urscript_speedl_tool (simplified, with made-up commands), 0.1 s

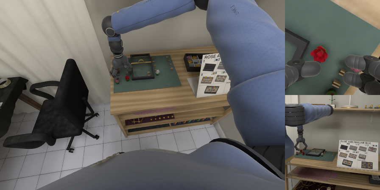R -147 641 594, 2 100 0, -85 2 -53, 36, tips 0 -30 159, 15 29 160, -15 28 160. Base. Head -6 57. Camera 717, 0 84 55, 100 0 0

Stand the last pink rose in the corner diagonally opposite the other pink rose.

speedl(in_tool([-0.032, 0.141, 0.009, -0.03, 0.04, 0.03]), a=5)
rq_move(195)
set_thumb([0.000, 0.000, 0.000])
set_index([0.000, 0.000, 0.000])
set_middle([0.000, 0.000, 0.000])
set_base([0.000, 0.000, 0.00])
set_head([0.00, 0.00])
